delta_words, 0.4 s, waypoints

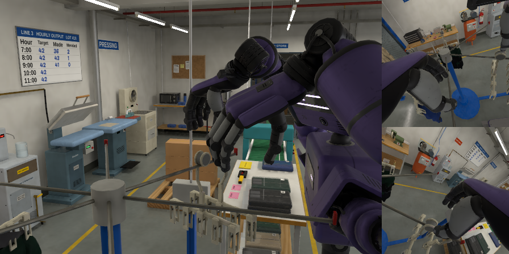R 42 250 1183, -12 99 12, -66 -17 74, 90, tips 26 23 218, 37 139 220, 6 140 220, -22 141 213, -48 144 191. L 147 242 811, 0 96 28, 100 0 -3, 90, tips 26 -24 218, 37 -140 220, 7 -140 220, -22 -141 213, -48 -144 191. Camera 1886, 0 20 98, 100 0 0

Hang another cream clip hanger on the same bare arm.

R left 2 up 3 away 1 tipleft 1 open 1t501500500i500500500m500500500r500500500l500500500 L left 2 away 1 tipaway 0 open 1t500500500i500500500m500500500r500500500l500500500
